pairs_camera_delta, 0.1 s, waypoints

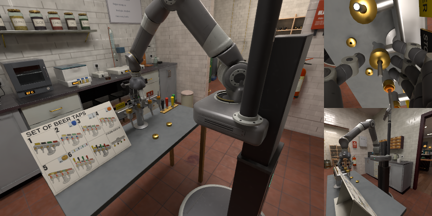R -142 -31 987, 6 91 42, -51 -34 79, 48, tips 0 -37 176, 30 34 178, 0 35 178, -30 34 178. Base. Camera 1392, -6 -91 -42

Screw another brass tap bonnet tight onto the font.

position x=+2 y=-1 z=+2 rotation rx=-2.3 ry=-34.9 rz=-16.0 grip=+1 thumb thumb_x=+0 thumb_y=-1 thumb_z=+0 index index_x=+0 index_y=+0 index_z=+0 middle middle_x=+0 middle_y=+0 middle_z=+0 ring ring_x=+0 ring_y=-1 ring_z=+0 | base forward=+0 left=+0 turn_left=+0.0
